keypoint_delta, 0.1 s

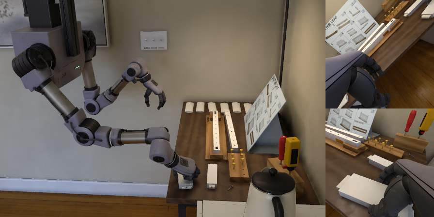R 65 832 1312, -3 91 42, 100 0 6, 50, tips 15 12 124, 23 78 125, 5 78 125, -11 40 63, -27 38 57. L -70 695 1768, -11 99 8, -96 -13 26, 42, tips 15 -18 124, 23 -76 126, 5 -75 125, -13 -76 122, -34 -76 109. Base. Camera 853, -1 37 93, 100 3 0

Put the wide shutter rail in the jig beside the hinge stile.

R501489499514501502484501500t503537491i498480496m500481495r500500498l500500498 L500500500495500501504501499t500501500i500500500r500500500l500500500 B500500500
